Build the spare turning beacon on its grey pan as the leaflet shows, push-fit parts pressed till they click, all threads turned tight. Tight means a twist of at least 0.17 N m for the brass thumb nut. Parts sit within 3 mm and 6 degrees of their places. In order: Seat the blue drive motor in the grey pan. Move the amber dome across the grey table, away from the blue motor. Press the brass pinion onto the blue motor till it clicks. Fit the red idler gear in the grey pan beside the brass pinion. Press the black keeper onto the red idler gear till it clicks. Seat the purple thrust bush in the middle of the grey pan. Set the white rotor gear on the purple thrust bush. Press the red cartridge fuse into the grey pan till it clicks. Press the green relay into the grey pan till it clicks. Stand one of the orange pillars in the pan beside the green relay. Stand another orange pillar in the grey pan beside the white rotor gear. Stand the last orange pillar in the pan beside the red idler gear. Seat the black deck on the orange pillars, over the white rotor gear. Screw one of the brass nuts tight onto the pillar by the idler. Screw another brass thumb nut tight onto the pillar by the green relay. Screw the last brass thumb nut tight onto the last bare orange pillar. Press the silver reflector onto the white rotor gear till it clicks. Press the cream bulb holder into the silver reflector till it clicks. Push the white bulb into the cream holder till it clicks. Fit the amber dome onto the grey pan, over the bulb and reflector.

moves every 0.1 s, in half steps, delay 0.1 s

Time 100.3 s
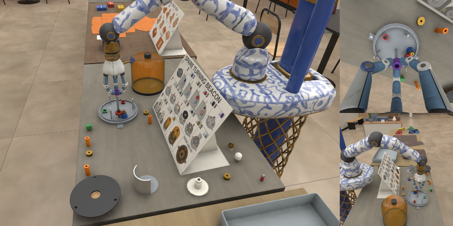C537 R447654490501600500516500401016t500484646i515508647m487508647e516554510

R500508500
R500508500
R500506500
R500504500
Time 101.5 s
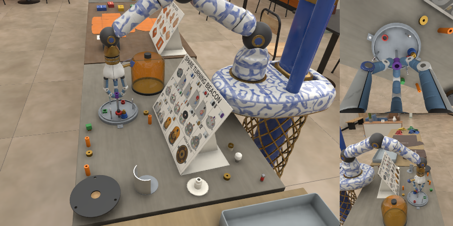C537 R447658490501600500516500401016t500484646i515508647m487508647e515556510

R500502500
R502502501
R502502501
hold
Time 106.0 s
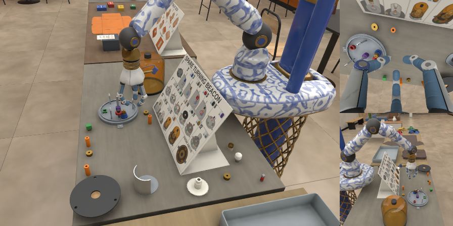C537 R470647460500600501488501401035t500474647i522513647m477513647e526538495

R566490416499522497500e526482460
R566490416499522497500e525486462
R567488418500522500500e527486457
R568490416500522500500
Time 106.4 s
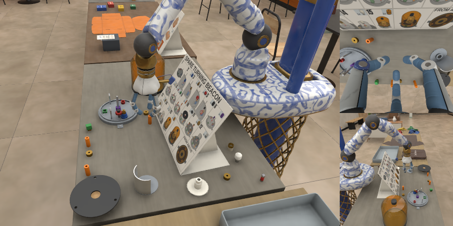C537 R485645442500600501472501404035t500474647i522513647m477513647e533534485

R568490416500522500500
R565490418501522498500
R565490418501522498500
R565490418500522500500
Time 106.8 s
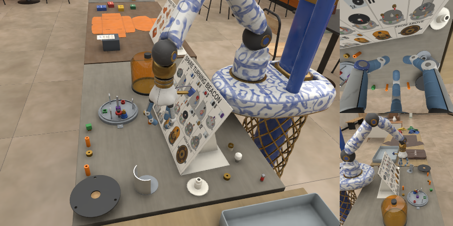C537 R499643424500600501456501410035t500474647i522513647m477513647e539531475

R568488416498522499500
R568490416498522499500
R565492418500522500500
R565500418500520500500
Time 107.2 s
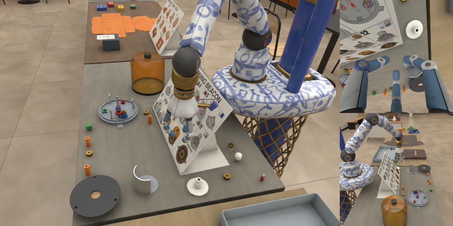C537 R513641405500600501442501419035t500474647i522513647m477513647e545532464

R560522424500520500500
R549548437500516500500
R529574464498510499500
R511586487
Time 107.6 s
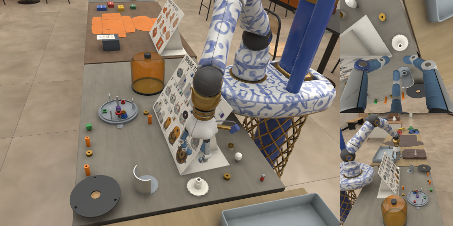C537 R525648390500600502432501427035t500474647i522513647m477513647e550537452

R502576501
R499554502
R499532502499500502500
R499516502
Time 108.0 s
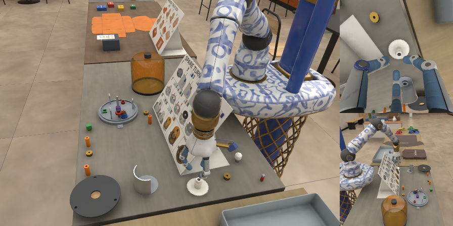C537 R526662390500600501431501428035t500474647i522513647m477513647e547545446

R500506500
R500502500
hold
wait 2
R504508495
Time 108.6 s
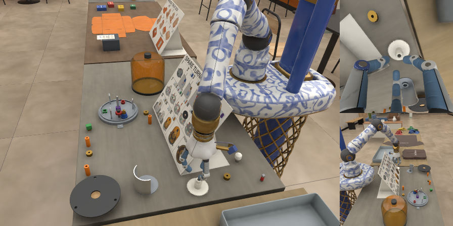C537 R526664390500600501431500428035t500474647i522513647m477513647e547547445

R508522490498500499500
R509540488
R507552492
R504548495
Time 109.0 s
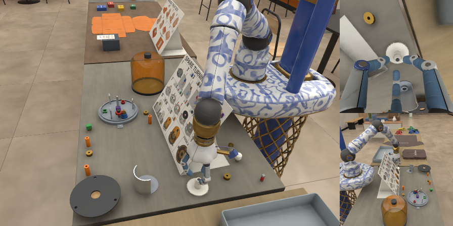C537 R527669388500600500431500428035t500474647i522513647m477513647e547550443

R501534498
R500518500
hold
R500500500500498500500
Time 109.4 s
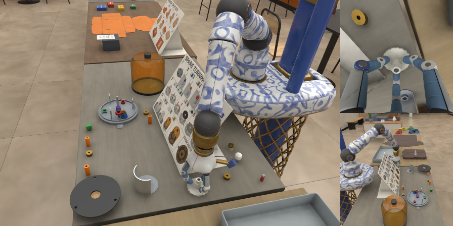C537 R527677387500600500431500428035t500474647i522513647m477513647e546555440

hold
hold
Rt500503500i497498500m503498500
Rt500505500i495497500m505497500
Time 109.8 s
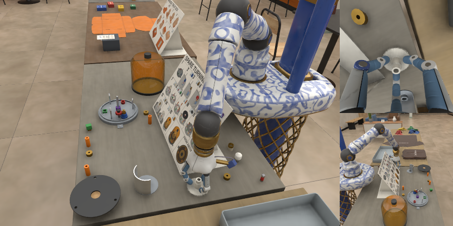C537 R527677387500600500432500427035t500474647i522513647m477513647e546555440

Rt500505500m505497500
R501498503500498500500t500505500i495497500m506497500
Rt500505500i495497500m506497500
R500500500t500505500i495497500m506497500
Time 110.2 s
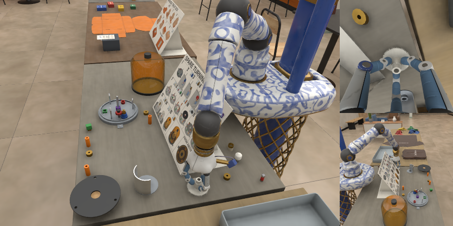C537 R528677387500600500432500427022t500481647i517510647m483510647e546555440

R498500499500498500500t500501500i498499499m503499499
R500500500t500505498i493496496m508496496
Rt500509495i487493493m513493492
R500498500t500511494i484492491m515491491
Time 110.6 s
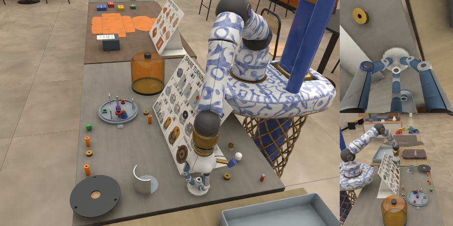C537 R527677387500600500433500426019t500482647i516508647m485509647e546555440

R500488500500502500500
R500472500500504500500i485493492
R500446500i486493493
R500422500
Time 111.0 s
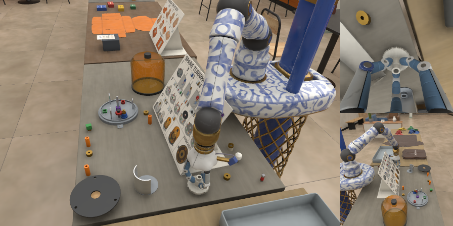C537 R527672387500600500432500427018t500483646i515508646m485508647e546553441

R500404500
R496398505
R480408525500494500500
R460426549500486500500
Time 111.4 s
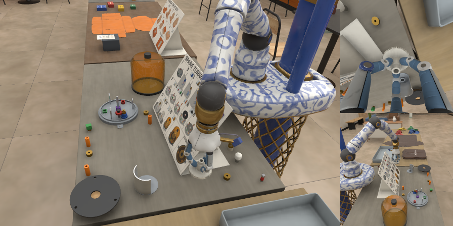C537 R527652388500600500432500427018t500483646i515508646m485508647e549542448

R444456571501482498500
R436480580501480498500
R434494584500478500500t500509496i486496493
R433500588500478500500
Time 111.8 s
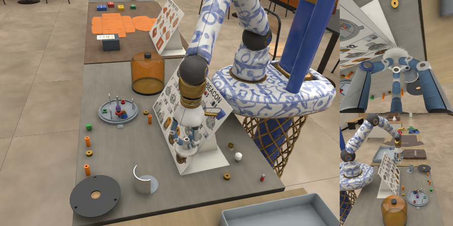C537 R515644404500600499443500418017t500483646i515506646m484509647e546534460

R433500588500478500500i486498494
R432500585502478501500
R432500585502478501500
R433500586500478500500
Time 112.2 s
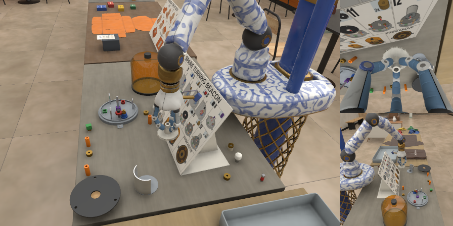C537 R500644423500600500457500410017t500484646i514507646m484509647e541532472

R433500586500478500500e470504557
R432500585500478500500
R432500585500478500500i487498494m516490491
R433500586500480500500
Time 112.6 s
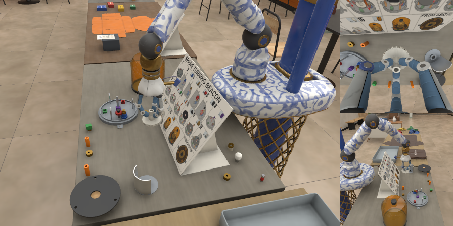C537 R485644442501600499473500404017t500484646i514507646m483509647e534533484

R433500586501478503500
R432500585501478503500
R432500585500478500500
R433500586500478500500
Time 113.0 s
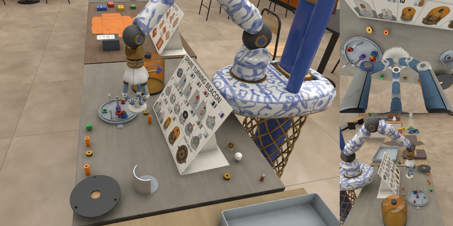C537 R471644460500600500489500401017t500484645i514507646m483509647e529536494

R433500586499478502500
R433500586499478502500
R434502584499480502500
R439506577501480503500i487499494m517490490
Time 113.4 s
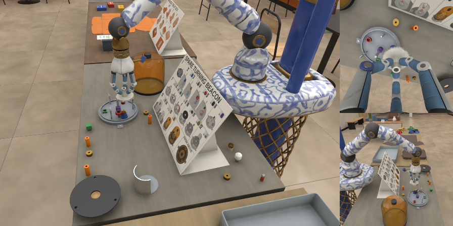C537 R457644479501600499506499400017t500484645i514507646m483509647e523542505

R453514557502484501500
R471522536502492501500
R485522518501496503500i489496495
R495514507t499507497i493497497m515491492
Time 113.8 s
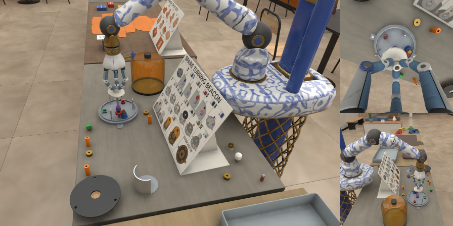C537 R448648491501600500515500401017t500484646i511509645m483508647e518550510

R500506500500500500500t499505498i496498498m513493493
Rt499505498
Rt499505498m515492492
Ri495498498
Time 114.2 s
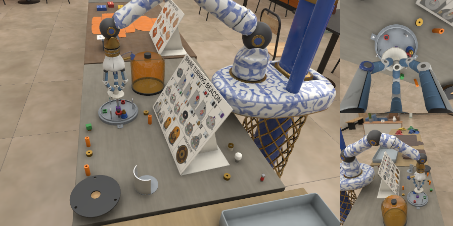C537 R447649491501600500516500401017t500483646i513509645m484509647e517551511

hold
R500500500t499506497i495497498m510493494
hold
hold
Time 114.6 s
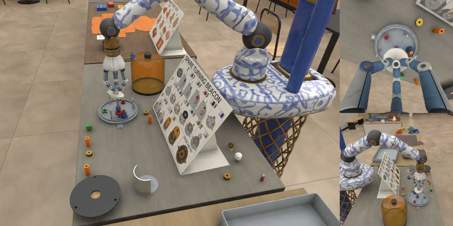C537 R447649491500600500515500401015t500483646i513509646m488508645e517551511

hold
R498498499504500495500t499507497i496497498m508492495
R497496497509500486500
R492496493518500475500
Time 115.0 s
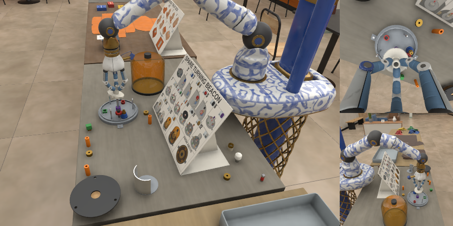C537 R447649491503600502515501401015t500483646i513508646m488508645e517552510

R490496492525500469500
R492496493521500474500t499509496i494496497
R498498495513498482500t499510496i493495497m510491494
R500498500508498490500t499511495i491494496m511490493
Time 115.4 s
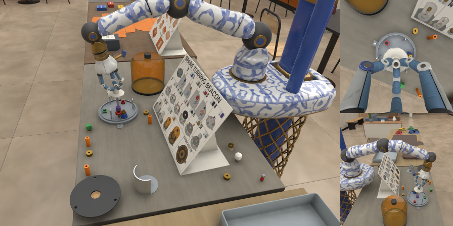C537 R446648490522596515517512402015t500483646i513508646m488507645e509567499

R500500500503500497500t499508496i496496498m507492495
Rt499508497i497496498m507493496
R500498500
Rt499508496
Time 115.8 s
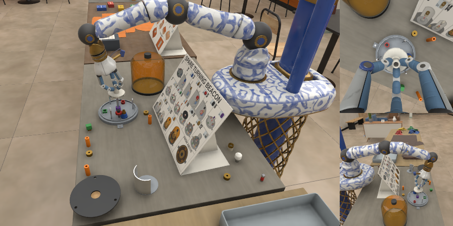C537 R446648490525595518517514402015t500483646i513508646m488507646e508571497

hold
hold
R500502500
R500504500
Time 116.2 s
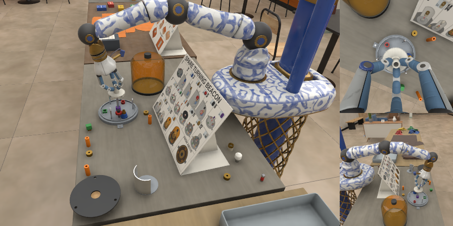C537 R446648490525595518517514402015t500483646i513508646m488507646e508572496

R499506497t499509496i497495498m506492496
R499508497
R501508498
R500508500
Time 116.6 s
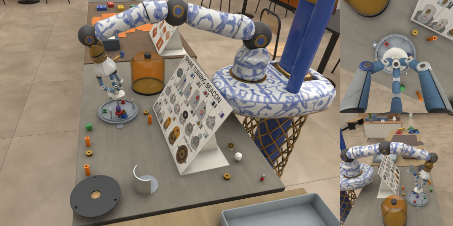C537 R446650489525595518517514402015t500483646i513508646m488507646e508573496

R500506500
R500504500
R500504500
R500504500
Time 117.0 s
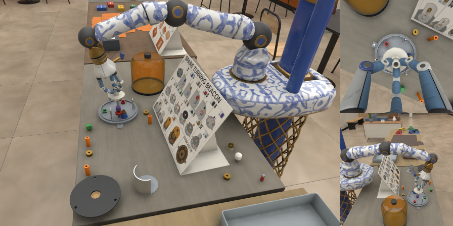C537 R446651489525595518517514402015t500483646i513508646m488507646e508573496

R500506500
R500500500t499510496i494493497m507491495
hold
Rt499511495
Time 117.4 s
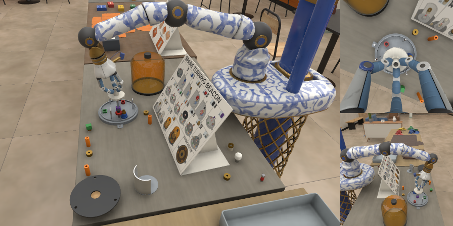C537 R446651489525595518517514402014t500483646i513507646m488507646e507574496

Rt499510495i495494497
hold
hold
R502500501t500511495i494493496m507490495
R502498501
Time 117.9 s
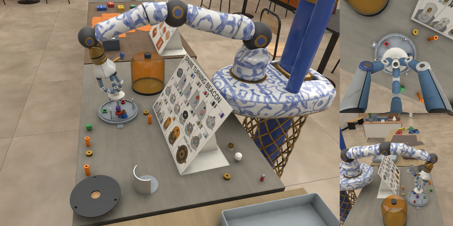C537 R446651489525595518517514402014t500482646i513507646m488506646e508573496

R500496500
R503496499
Rt500508496i498495498m504494497
R502502501
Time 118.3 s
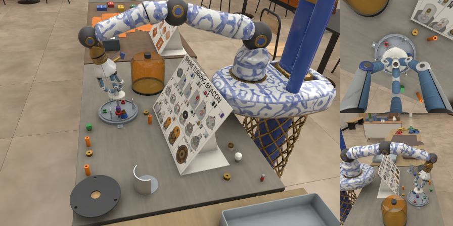C537 R446650489525595518517514402014t500482646i513507646m488506646e508573496

R500504500t500509496
R500504500t500511495
R500504500
R500504500
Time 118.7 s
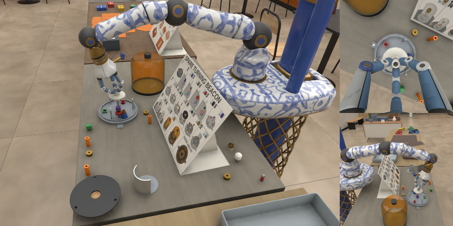C537 R446651489525595518517514402015t500482646i514506646m488506646e508573496

R500504500
hold
R500502500
R500504500
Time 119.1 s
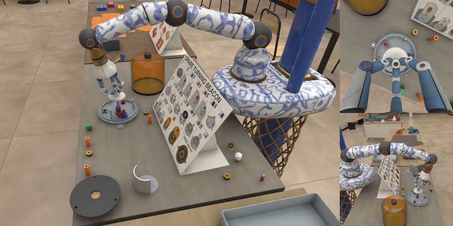C537 R446652489525595518517514402015t500483646i514506646m488507646e508573496

hold
R502502501
hold
hold
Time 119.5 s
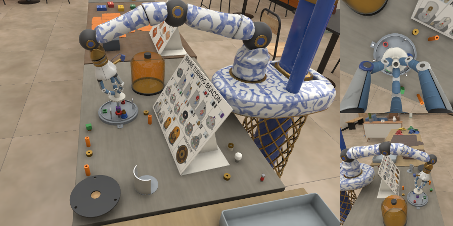C537 R446653489525595518517514402015t500483646i514506646m488507646e508573496

R500504500
R500512500
R500522500
R500528500
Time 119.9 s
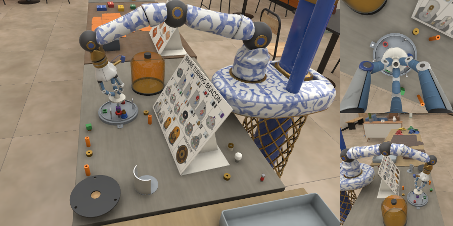C537 R446655489525595518517514402015t500483646i514506646m488507646e507574496

R500532500
R500532500
R502524501
R502514501i496494497m503494497
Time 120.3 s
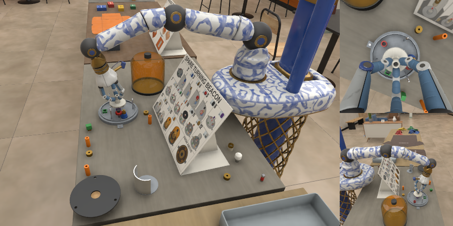C537 R446661489525595518517514402015t500483646i514506646m487507646e507578496

R500508500
R500506500t500512494i494493496m506493496
R500506500m506492496
R500506500
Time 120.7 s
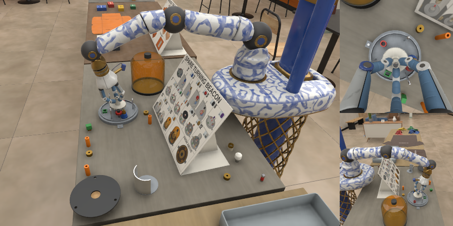C537 R446664489525595518517514402015t500483646i513506646m487507646e506580496

R500506500t500511495
Ri493492495
R502502501
R502504501m506491495
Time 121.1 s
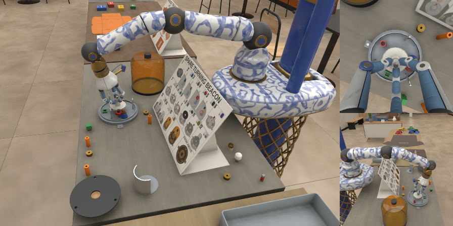C537 R446665489525595518517514402014t500483646i513506646m487507646e506580496

R500504500t500512494
R500504500
Rm506491496
hold
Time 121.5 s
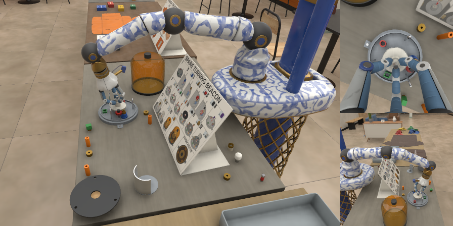C537 R446665489525595518517514402014t500483646i513506646m487506645e506581496

hold
Rt500506497i497496498m503496498
Rt500501500i499500500m500500499
R500500500500502500500t500499500i501500500m499500500
Rt500499500i502501500m499501500
Rt500498500i502501500m498501500
R502500501502502501500t500498500i503501500m497501500
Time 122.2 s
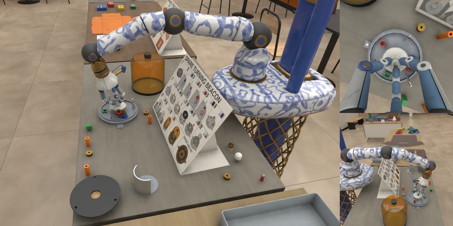C537 R446665489525595517516514402018t500481646i515507646m486508646e506581496

Rt500497500
R500498500
R500484500498498499500t500499500i502502500m497502500
R501468498498496499500
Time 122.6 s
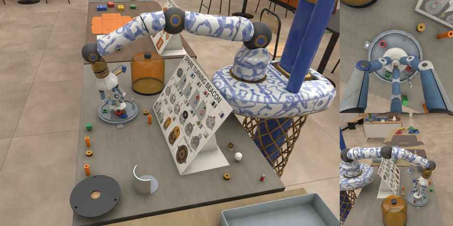C537 R447665489525595518516514402024t500478646i517508646m484508646e506580496

R503444497i502502501m498502501
R507426492i501502501
R515410484m499501501
R524400475499502502500i501501500
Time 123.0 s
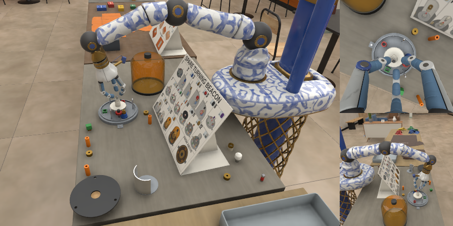C537 R448652488524595518517514402028t500478646i519511647m481511646e508573496

R536400462
R545408453499502502500
R556422442497502501500
R563436434497504503500
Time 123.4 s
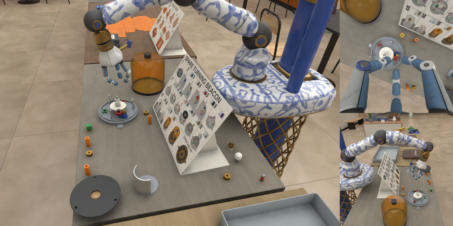C537 R456632479522596517516514402028t500478646i520511647m481511647e515555495

R570448428497504503500
R574460423497504503500
R575472421499504504500
R577478420499504504500
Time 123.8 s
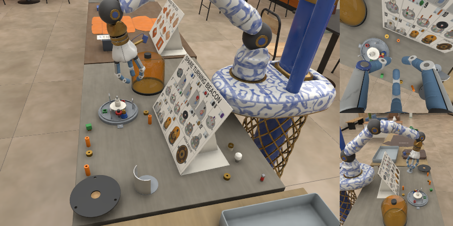C537 R471622463519597514513512402028t500478646i520511647m481511647e526539492

R579482421497504503500
R580484423497504503500
R581486426497504503500
R584486429497504503500e541472488
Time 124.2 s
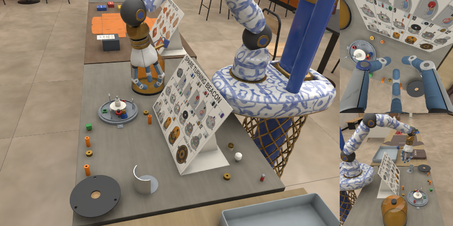C537 R488618446516598512509511401028t500478646i520511647m481511647e536530487

R587484432496504505500e542472490
R590484436496504505500
R592484438497504503500
R595486442497504503500
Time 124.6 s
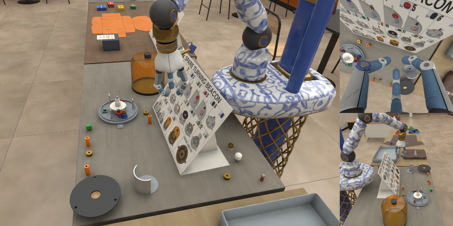C537 R507615431512599510506509401028t500478646i520511647m481511647e545524484

R596486444497504503500
R599484447497504503500
R599484452496504505500
R600486454496504505500
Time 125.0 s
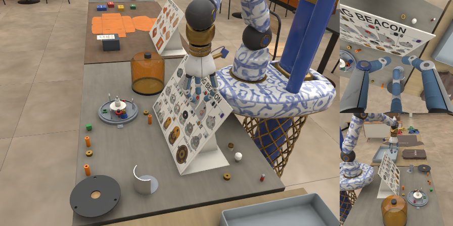C537 R527612419509599507503507400028t500478646i520511647m481511647e556519481

R603486458497504503500
R603488460497504503500
R604496462497504503500
R604508462497504503500
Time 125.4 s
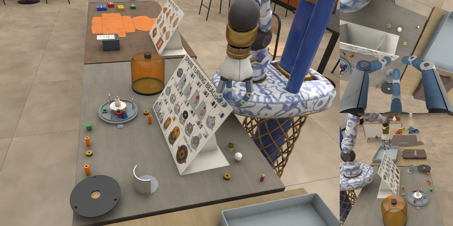C537 R550610409505600504499504400028t500478646i520511647m481511647e565516479

R599526464497504503500
R594544467497504503500
R583562472497502503500
R571578475497502503500
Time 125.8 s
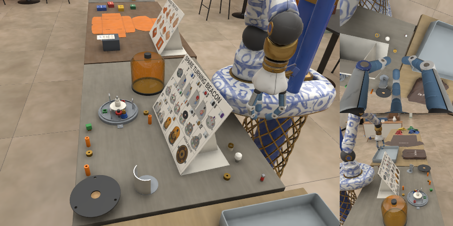C537 R571617402502600502496502400028t500478646i520511647m481511647e569517473

R556592481
R544598485497502501500
R531604490
R522608493
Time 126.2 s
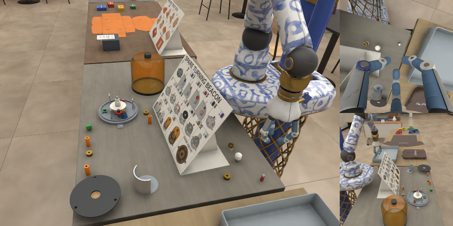C537 R582637397500600501495501400028t500478646i520511647m481511647e569523460

R515608495
R510604497497502501500
R504584500
R499560502
